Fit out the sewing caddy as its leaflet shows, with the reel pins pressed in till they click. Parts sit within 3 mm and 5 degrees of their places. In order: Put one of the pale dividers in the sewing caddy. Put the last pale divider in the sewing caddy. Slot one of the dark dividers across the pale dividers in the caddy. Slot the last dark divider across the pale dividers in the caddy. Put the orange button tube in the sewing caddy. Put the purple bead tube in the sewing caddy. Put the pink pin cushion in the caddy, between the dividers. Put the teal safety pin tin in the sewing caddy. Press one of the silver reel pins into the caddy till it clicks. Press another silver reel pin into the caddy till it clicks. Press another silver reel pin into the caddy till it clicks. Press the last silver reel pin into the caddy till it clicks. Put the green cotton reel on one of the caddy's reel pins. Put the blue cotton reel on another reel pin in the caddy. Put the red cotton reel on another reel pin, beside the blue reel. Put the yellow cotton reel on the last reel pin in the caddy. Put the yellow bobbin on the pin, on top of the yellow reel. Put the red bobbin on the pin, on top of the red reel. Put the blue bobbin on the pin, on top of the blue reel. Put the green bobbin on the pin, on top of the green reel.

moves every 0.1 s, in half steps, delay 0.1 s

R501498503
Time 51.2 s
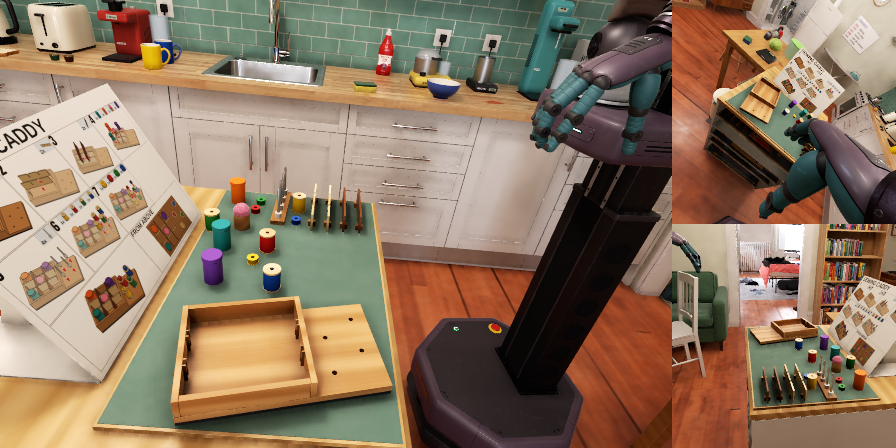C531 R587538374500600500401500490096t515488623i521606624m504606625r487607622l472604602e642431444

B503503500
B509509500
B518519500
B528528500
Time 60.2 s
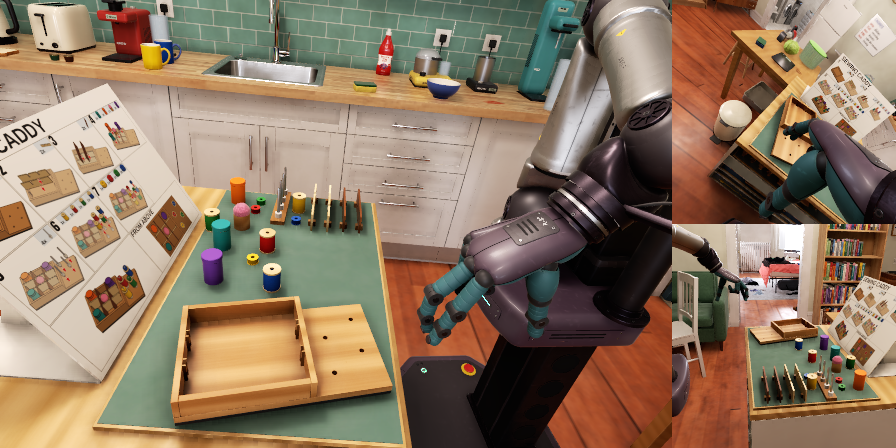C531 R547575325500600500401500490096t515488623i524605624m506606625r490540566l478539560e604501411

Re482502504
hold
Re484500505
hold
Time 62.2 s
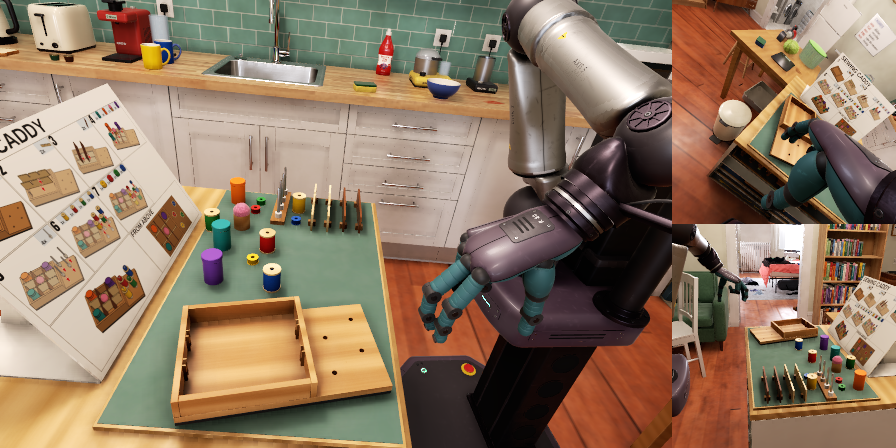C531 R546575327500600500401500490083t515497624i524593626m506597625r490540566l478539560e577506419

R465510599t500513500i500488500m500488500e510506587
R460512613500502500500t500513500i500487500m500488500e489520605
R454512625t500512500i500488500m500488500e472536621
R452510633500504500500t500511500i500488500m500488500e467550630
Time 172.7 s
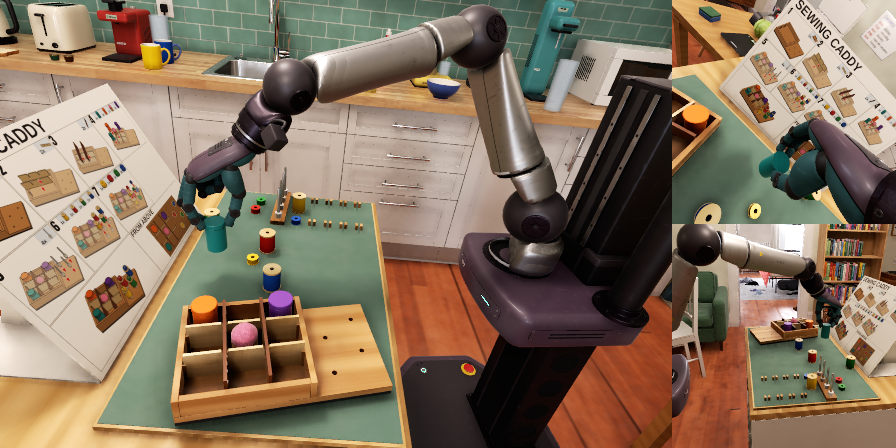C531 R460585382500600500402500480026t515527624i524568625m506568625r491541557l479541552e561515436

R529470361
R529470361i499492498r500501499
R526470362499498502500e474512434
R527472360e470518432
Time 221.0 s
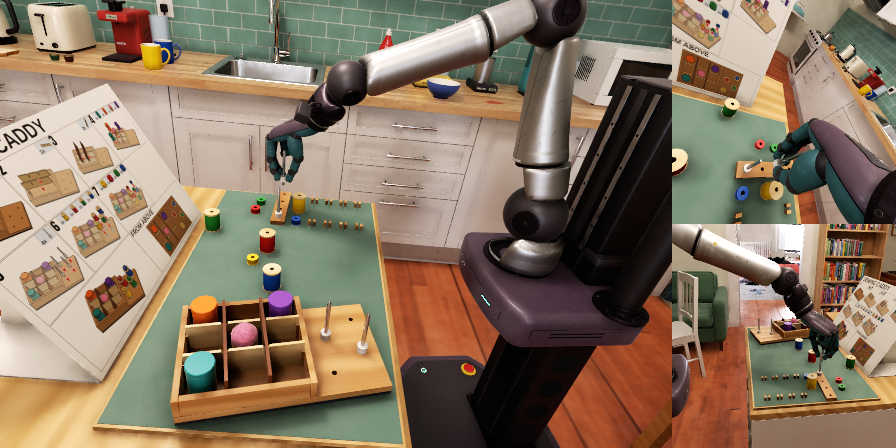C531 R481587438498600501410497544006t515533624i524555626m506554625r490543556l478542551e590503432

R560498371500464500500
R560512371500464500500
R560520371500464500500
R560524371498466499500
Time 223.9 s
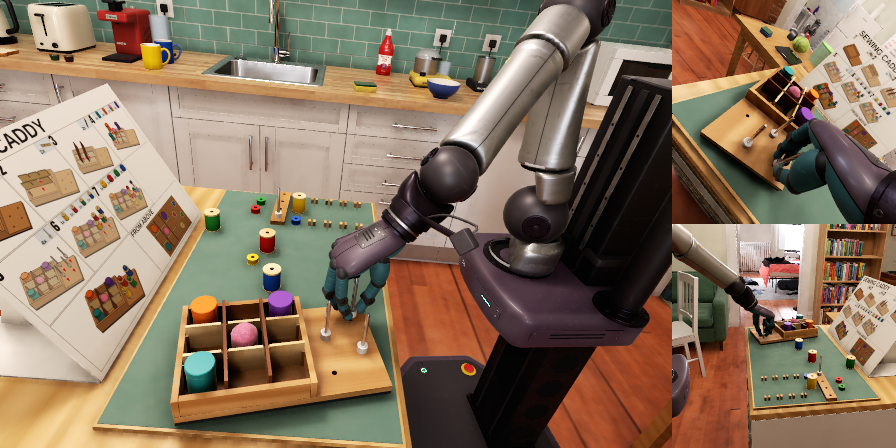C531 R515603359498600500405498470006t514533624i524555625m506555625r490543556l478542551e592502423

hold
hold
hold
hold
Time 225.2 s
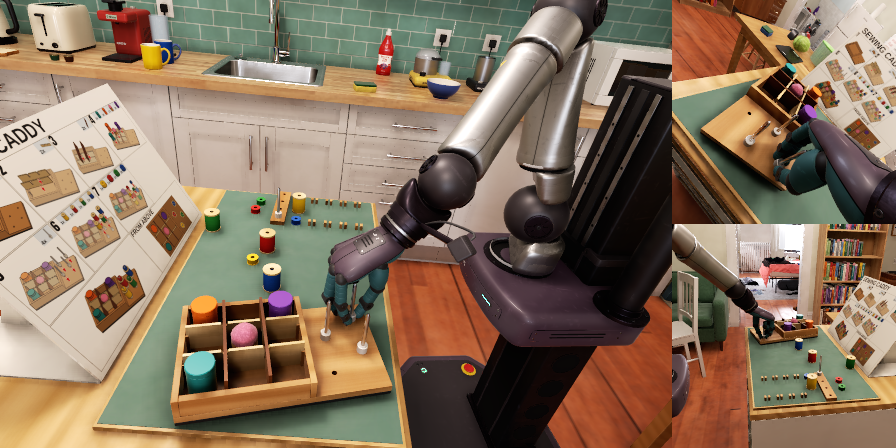C531 R515606359498600500405498470005t514534624i524554625m506554625r490543556l478542551e589503423

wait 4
R502498501
hold
hold
hold
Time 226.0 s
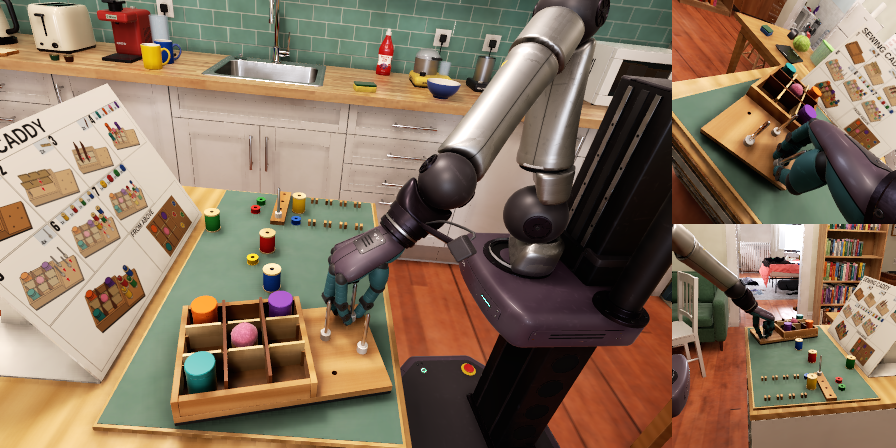C531 R515605359498600500405498470005t514534624i525555626m506554625r490543556l478542551e590502423

Rt502513496i498493497m499494497
Rt500502500i500499500m500499500
R501500503t500498500i500502500m500502500
Rt500497500i500503500m500504500
hold
Rm500502500
R501494503i500501500
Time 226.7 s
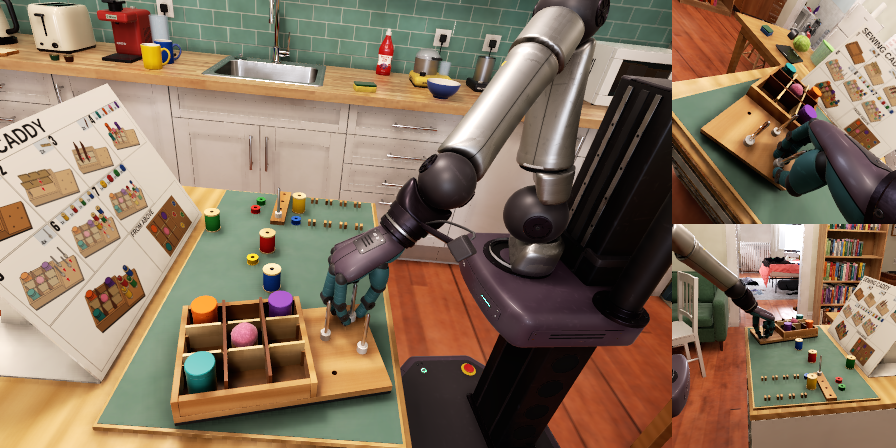C531 R515605359498600500405498470011t514531624i525557626m506557625r490543556l478542551e590502423

R501480503499500497500i500501500
R504470502500500496500
R512474499t500502500i500501500m500501500
R514488499i499503500m500503500r500499502l500499501
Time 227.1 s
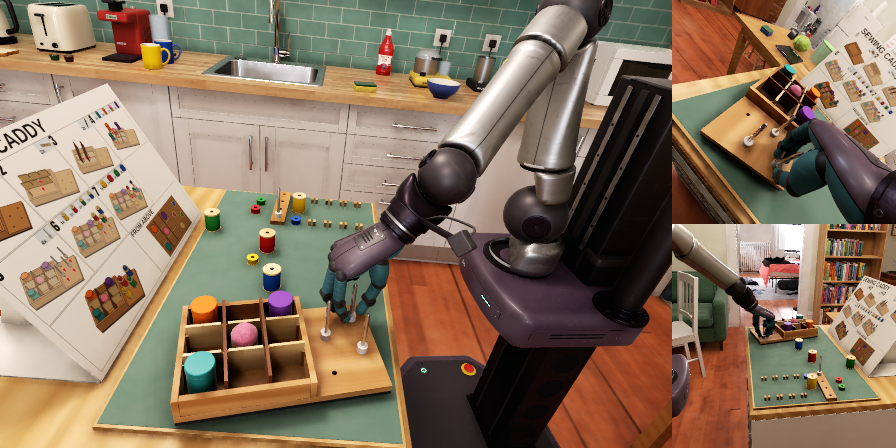C531 R515603359499600500405499470012t514531624i525558626m506558625r490543556l478542551e592502423

R512502499r500498506l501498506
R506512501r500499505l500498504
R504516502t501500501r500497504l501498504
R504514502r500498503l501499503
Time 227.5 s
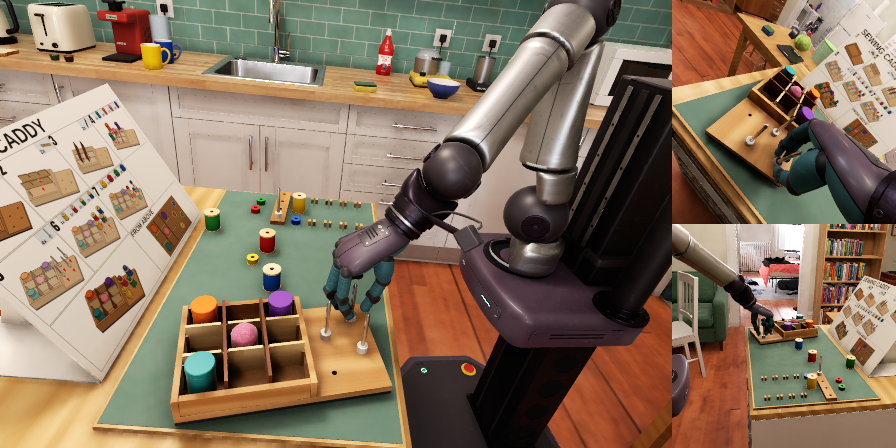C531 R517603359500600500405500470013t514533624i524561626m506561625r490541561l479540555e594502423

Rr500499503
R505510503r500500502
Rl500500501
Rm501502503r500501501l500500501
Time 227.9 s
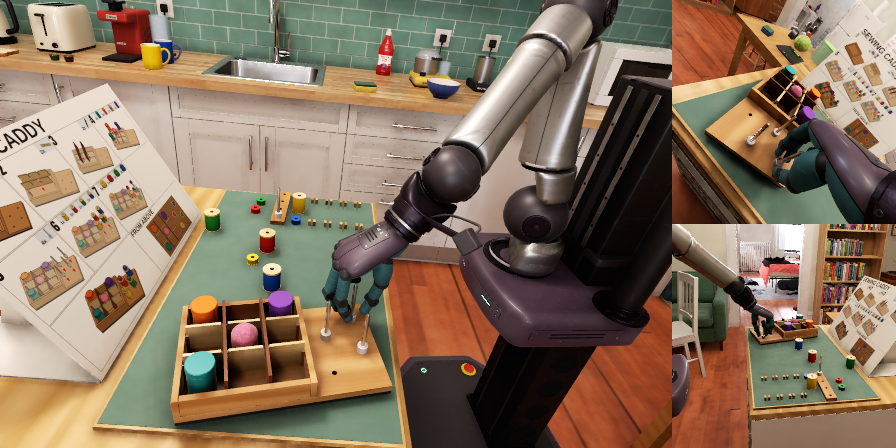C531 R517603359499600500405499470013t515532625i524561626m506559623r490540564l479539558e593502423

Rr500501501
R505508503t500497500i500503500m501507504
R505488503t500496500i500504500m500509504r500500501l500500501
R505462503m500511504
R503428504
R501402503m500501500
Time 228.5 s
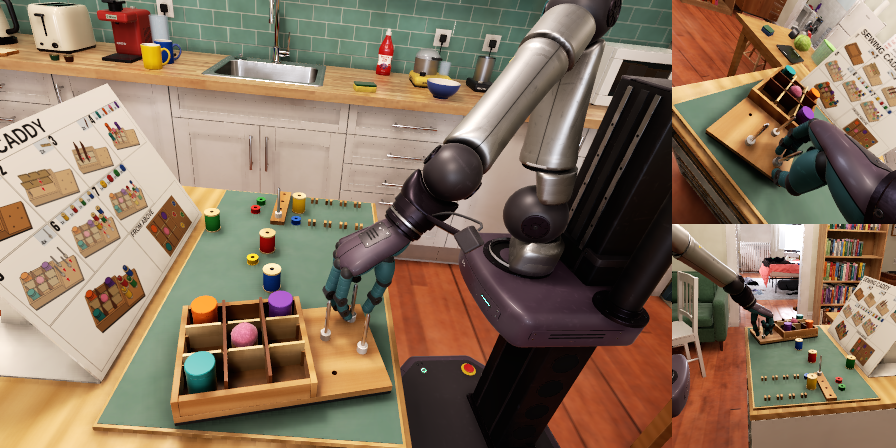C531 R517602359500600500405500470021t515529625i524565626m506566627r490540566l479539559e596502422

R500384504501498498500m500497498e614500436
R498374508500492500500m500496498
R486386531498488499500
R468414564498486499500
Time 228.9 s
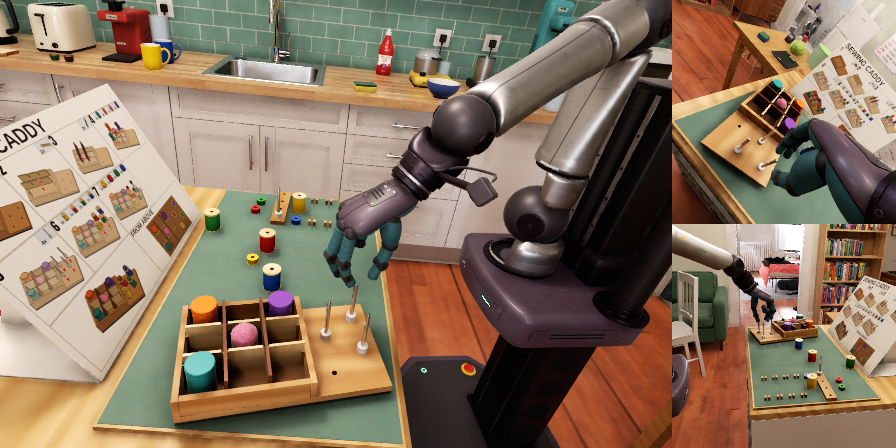C531 R517585360500600501405500470022t515529625i524565626m506566626r490540566l479539559e613501414

R452454599498486499500
R442486617500486500500
R439508624500484500500
R438520625500486500500
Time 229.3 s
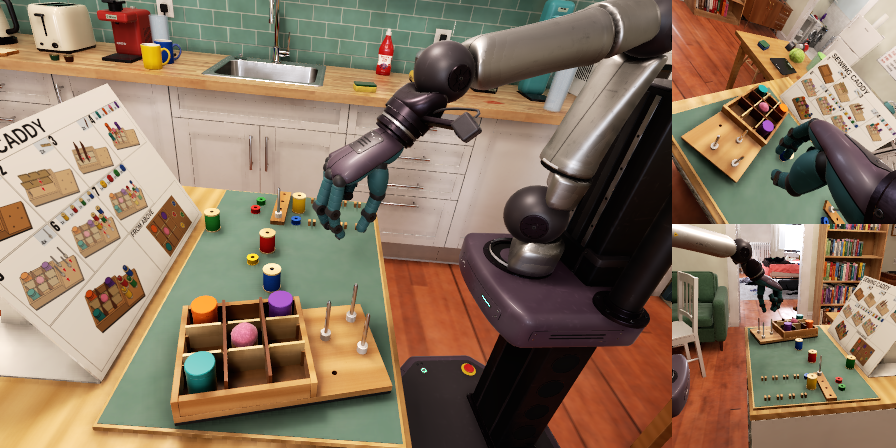C531 R510574372500600500407500462022t515528625i524565626m506566626r490540566l479539559e616502413

R438528625500486500500
R438532625500486500500
R439532624502486501500
R439532624501486503500
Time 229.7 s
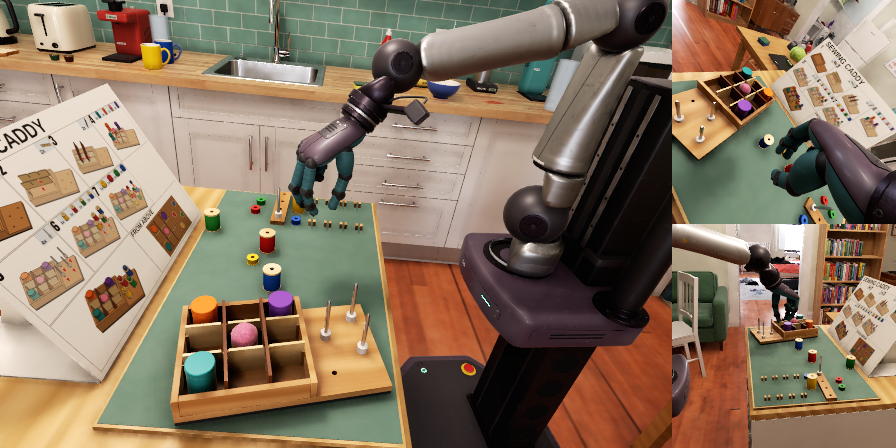C531 R500578392501600500411500455022t515528625i524565626m506566626r490540566l479539559e607501417

R439532624501486503500
R439530624500486500500
R440530620500486500500e423520572
R443528615500488500500
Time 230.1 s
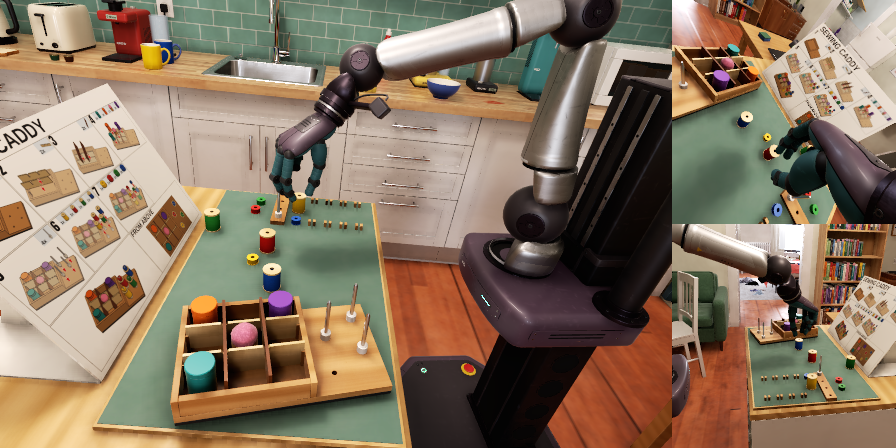C531 R490583412500600500415500448022t515528625i524565626m506566626r490540566l479539559e594502425

R451526601499488502500
R460520583
R473514558500494500500
hold
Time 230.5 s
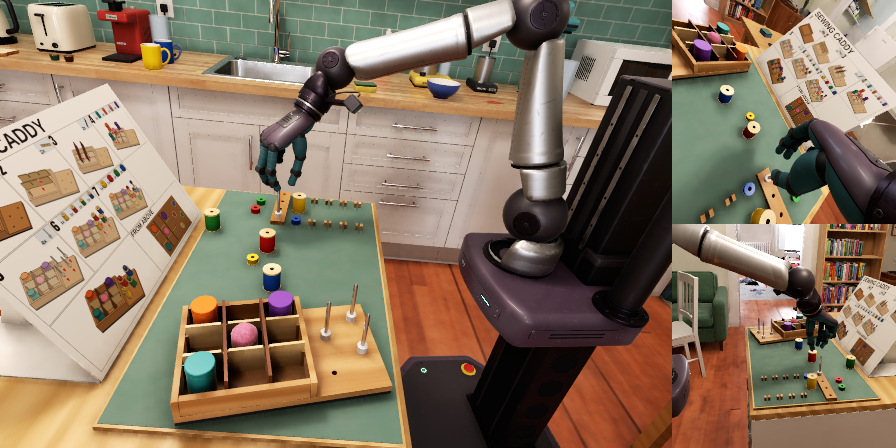C531 R481588429500600499419500442022t515528625i524565626m506566626r490540566l479539559e583506437

R495502513502498501500
hold
R502500501
hold
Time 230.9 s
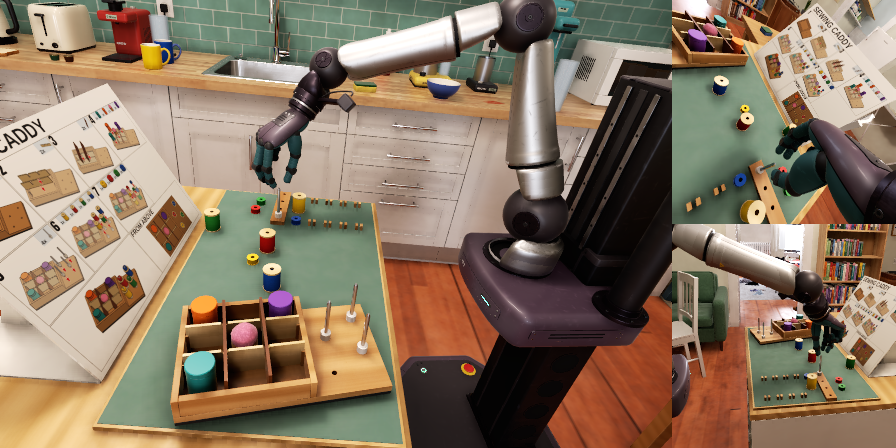C531 R479588433500600500419500441022t515528625i524565626m506566626r490540566l479539559e581507439

R503504499
R503520499
R503542499499500502500
R501560498
R502570501496500503500
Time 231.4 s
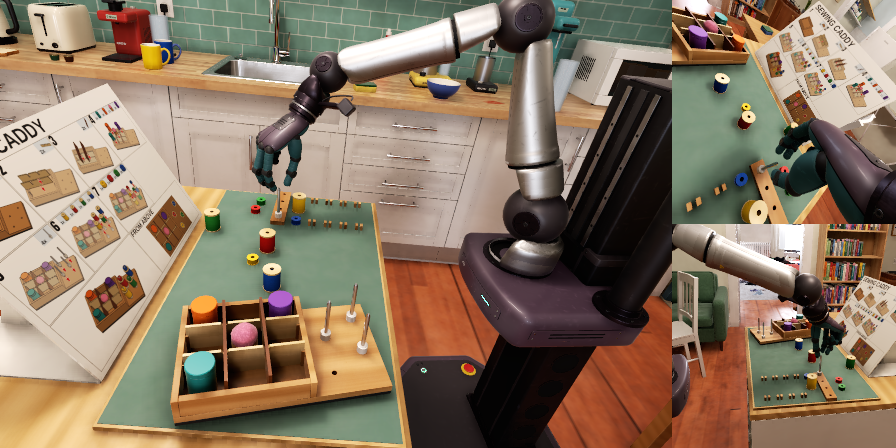C531 R479591433500600500420500441022t515528625i524565626m506566626r490540566l479539559e580508440

R503566499
R502560501
R503548499499500502500
R502536501
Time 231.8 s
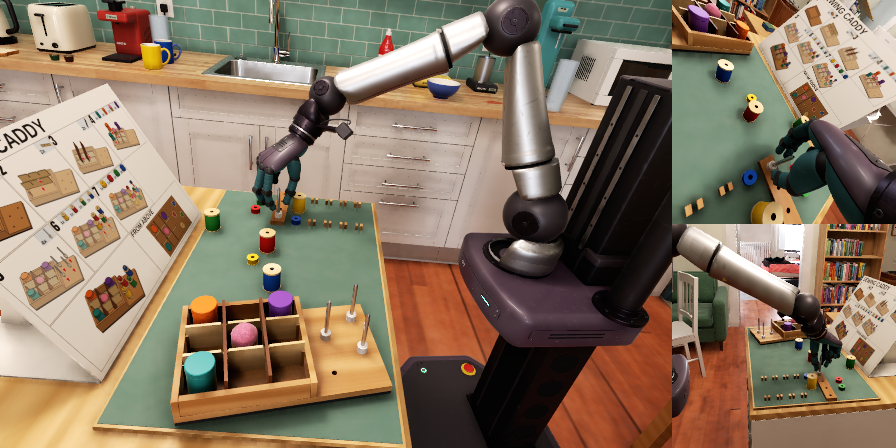C531 R479602433499600499420498441022t515528625i524565626m506566626r490540566l479539559e577510444

R503522499
R502510501
hold
hold
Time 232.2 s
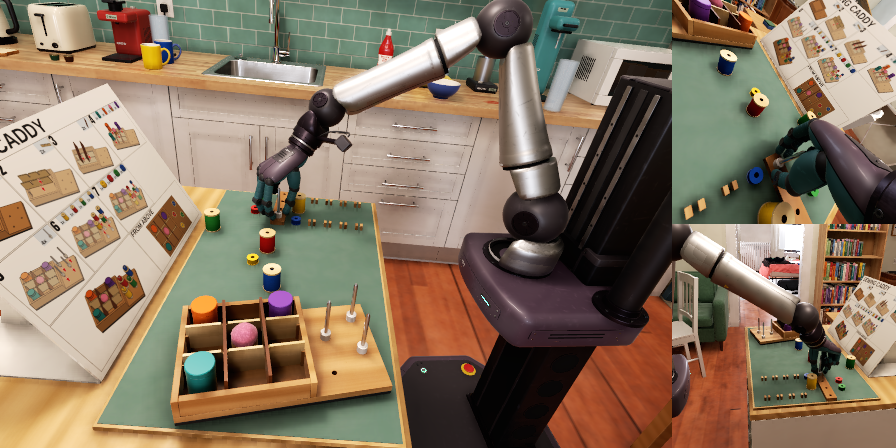C531 R479607433498600498420498441022t515528625i524565626m506566626r490540566l479539559e575511446

Rt500502500i500498500m500498500
Rt500506500i500494500m500494500
hold
Rt500507500i500494500m500494500
Rt500507500i500494500m500494500
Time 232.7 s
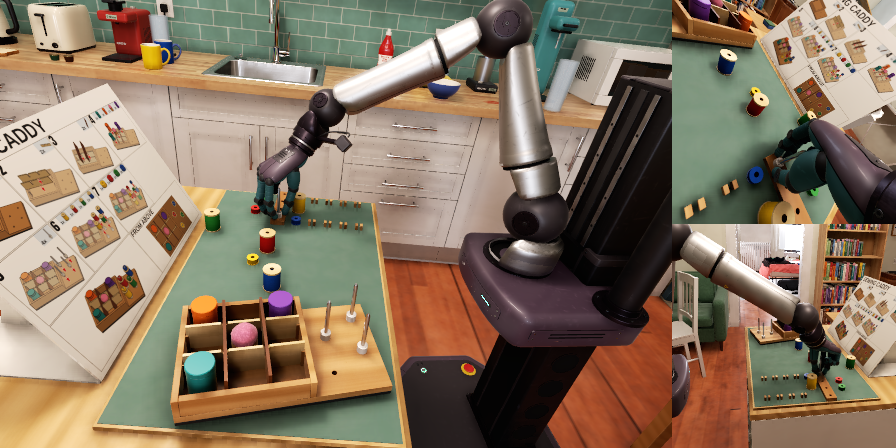C531 R479607433498600498419498441013t515532625i524560626m506560626r490540566l479539559e575511446

Rt500507499i500494500m500494500
Rt500504499i500498500m500494500
Rt500508497i499497498m500498498
Rt501513496i498495498m499497497r500500498l500501498
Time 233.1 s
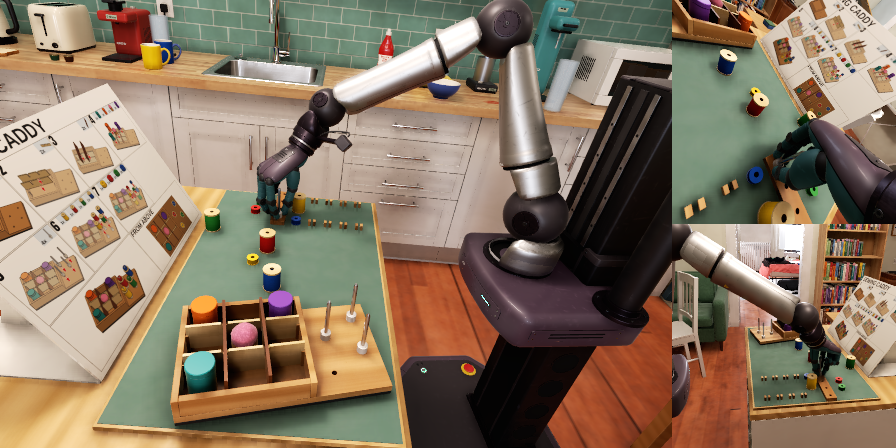C531 R479607433498600499419498441008t515533626i525557626m507556627r490540566l479539559e575511445

Rt501517494i498493497m499495496r500500497l501500497
Rt501516495l501501497
R501492498r500500497l501501497
R503480499r500500497
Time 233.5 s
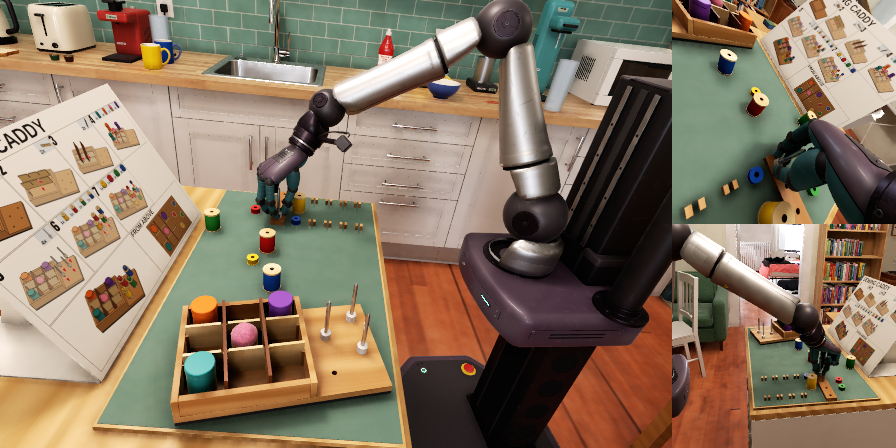C531 R479607433499600498419498441006t515535625i524557626m506556625r490540563l479539557e575511446

R502468501
R502458501r500500497l500500498
R502464501
hold
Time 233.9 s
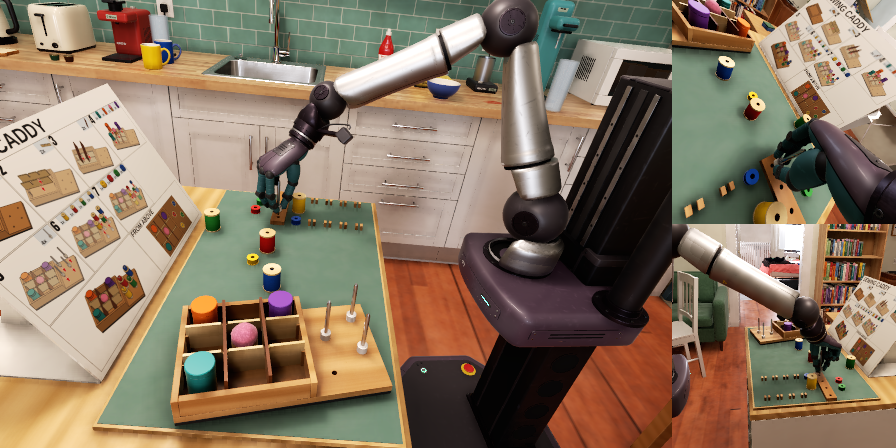C531 R479603433498600498419498441006t515535625i524557626m506556625r490540560l479540554e577510444

Rr500501498l500501498
R502496501
hold
Rr499501499l500501499
R503498495
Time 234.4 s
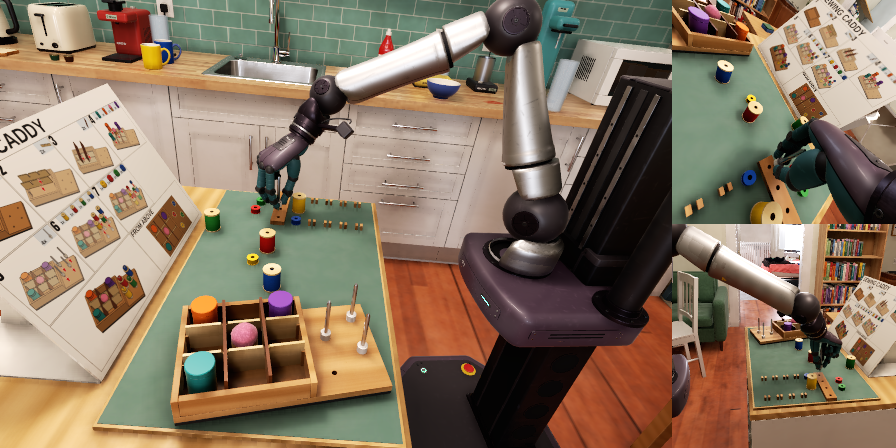C531 R479601433498600498420498441006t515535625i524557626m506556625r490541557l479541552e578510443

R509494475500494500500
R516488452500486500500r500501499
R525480423500478500500
R533474400500472500500
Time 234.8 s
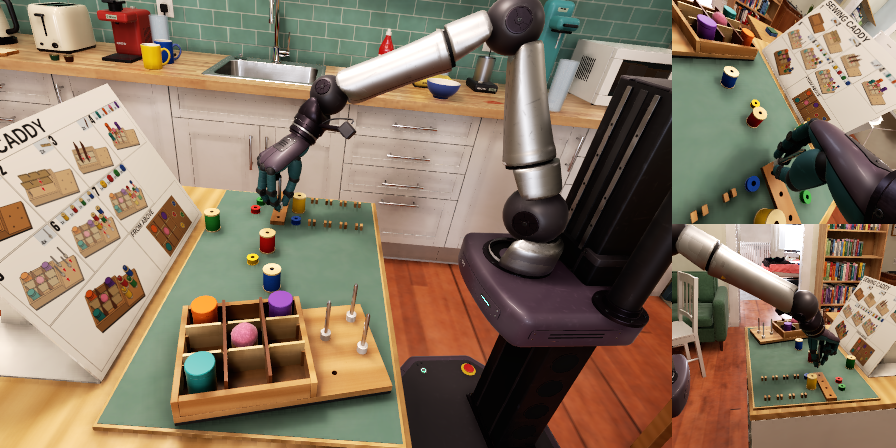C531 R480600429499600498422498437006t515535625i524557626m506556625r490542556l478542551e578509442

R539470380500468500500
R542468370500466500500
R545468365500464500500
R544466362499462502500
